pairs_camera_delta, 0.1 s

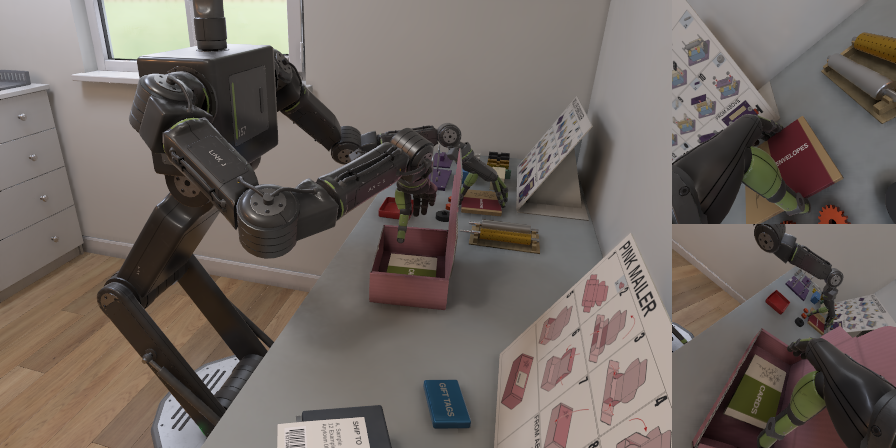R 149 3 1066, 2 90 43, 28 -41 87, 96, tips 15 -24 117, 21 115 119, 4 115 120, -13 118 115, -28 117 92. L 428 -64 1479, 5 91 40, -96 -6 26, 96, tips 17 15 121, 21 -107 124, 4 -106 125, -13 -105 121, -28 -99 105. Base. Camera 590, -1 -91 -42

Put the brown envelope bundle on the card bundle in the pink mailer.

R: position x=-11 y=+15 z=-38 rotation rx=+0.4 ry=+6.6 rz=+3.5 thumb thumb_x=+0 thumb_y=+4 thumb_z=+2 index index_x=+0 index_y=-15 index_z=+6 middle middle_x=+0 middle_y=-11 middle_z=+5 ring ring_x=+0 ring_y=-13 ring_z=+6 little little_x=+0 little_y=-10 little_z=+8 | L: position x=-1 y=-31 z=-15 rotation rx=+0.1 ry=+0.0 rz=-0.1 grip=-4 thumb thumb_x=-4 thumb_y=-16 thumb_z=+3 index index_x=+0 index_y=+15 index_z=+4 middle middle_x=+0 middle_y=+9 middle_z=+1 ring ring_x=+1 ring_y=+6 ring_z=+2 little little_x=+0 little_y=+0 little_z=+0 | base forward=+0 left=+0 turn_left=+0.0
